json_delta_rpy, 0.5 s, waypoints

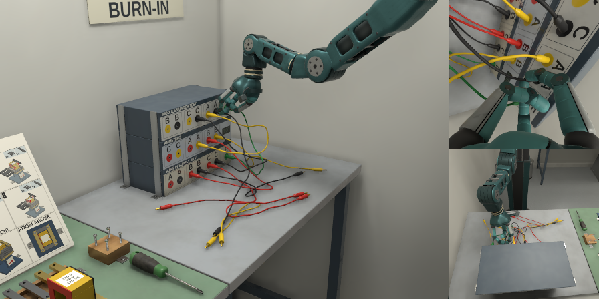R 680 -85 1058, 63 14 -76, 77 -11 62, 18, tips 0 29 106, 10 6 149, -10 6 149. Base. Camera -145 1079 1441, 55 -77 -34, -82 -58 -1

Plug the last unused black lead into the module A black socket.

{"arm": {"position": {"x": 1.3, "y": -0.9, "z": 1.0}, "rotation": {"roll": -0.1, "pitch": -0.7, "yaw": 0.0}, "grip": 0.21, "thumb": {"thumb_x": 0.0, "thumb_y": 0.1, "thumb_z": 0.9}, "index": {"index_x": 11.0, "index_y": 6.0, "index_z": -1.9}, "middle": {"middle_x": -11.0, "middle_y": 6.0, "middle_z": -1.9}}, "base": {"forward": 0.6, "left": 0.0, "turn_left": 0.0}}
